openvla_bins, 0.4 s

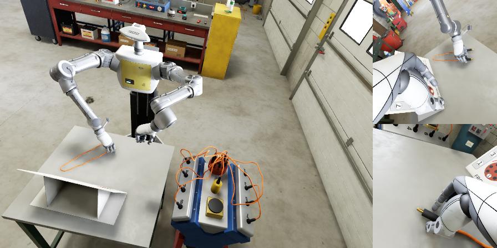R -506 172 1485, -2 65 76, 65 58 -48, 15, tips 15 28 135, 17 72 135, 7 47 80, -11 43 71. L -217 91 1141, -11 72 69, 99 17 -2, 15, tips 15 -29 134, 17 -73 135, 7 -47 80, -11 -44 71. Base. Camera 1200, 14 -73 -66

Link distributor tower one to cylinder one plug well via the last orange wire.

128 128 127 128 128 128 22 128 131 128 128 124 128 128 128 128 128 128 128 128 128 128 128 128 128 37 128 128 128 128 128 128 128 128 128 128 128 128 128 128 128
